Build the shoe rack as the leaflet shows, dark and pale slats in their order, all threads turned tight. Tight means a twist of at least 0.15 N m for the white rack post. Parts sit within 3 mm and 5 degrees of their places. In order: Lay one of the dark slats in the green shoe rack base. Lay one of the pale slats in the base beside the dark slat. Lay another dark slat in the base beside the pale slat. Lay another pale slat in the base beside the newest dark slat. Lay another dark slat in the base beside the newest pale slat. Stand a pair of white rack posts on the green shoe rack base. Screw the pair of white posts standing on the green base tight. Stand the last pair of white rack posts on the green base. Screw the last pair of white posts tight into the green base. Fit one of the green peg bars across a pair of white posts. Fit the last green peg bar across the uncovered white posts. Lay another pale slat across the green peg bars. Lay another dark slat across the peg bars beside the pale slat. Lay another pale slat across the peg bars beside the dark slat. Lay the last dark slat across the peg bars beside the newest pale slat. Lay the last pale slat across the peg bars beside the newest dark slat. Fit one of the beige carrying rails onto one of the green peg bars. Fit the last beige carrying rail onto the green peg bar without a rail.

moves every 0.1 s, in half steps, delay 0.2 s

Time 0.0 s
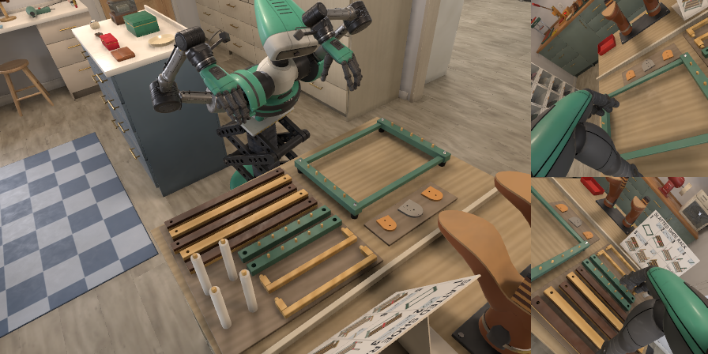C540 R461629476500600499572499431096t515488623i521606624m504606625r487607622l472604602e397640530 L543641525500600500429500570096t515512623i521394624m504394625r487393622l472396602e574618609

hold
E509510
E530534
E554562
E568578
E562571
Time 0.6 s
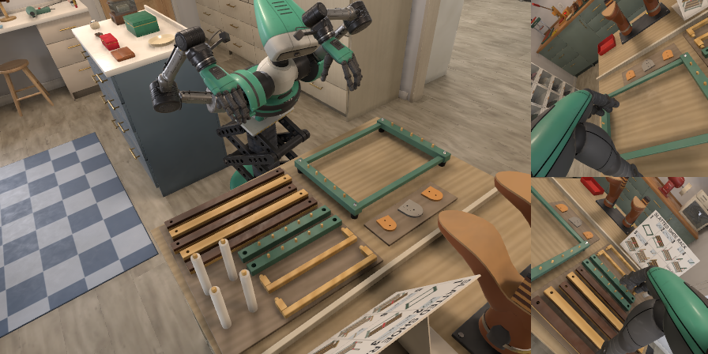C540 R461629476500600499572499431096t515488623i521606624m504606625r487607622l472604602e397640530 L543641525500600500429500570096t515512623i521394624m504394625r487393622l472396602e574618609

hold
hold
hold
hold
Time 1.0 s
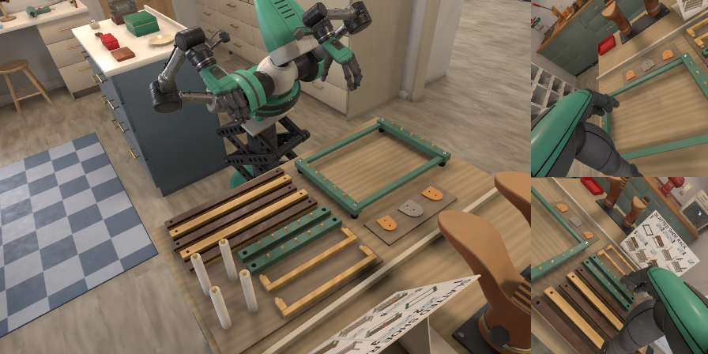C540 R461629476500600499572499431096t515488623i521606624m504606625r487607622l472604602e397640530 L543641525500600500429500570096t515512623i521394624m504394625r487393622l472396602e574618609

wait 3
R499498501 L499498501
R497488503e499498493 L497488503e502502493
R496474504499500499500e498488489 L497474503499500499500e505498487
R496464504e495474491 L496462504e502488490
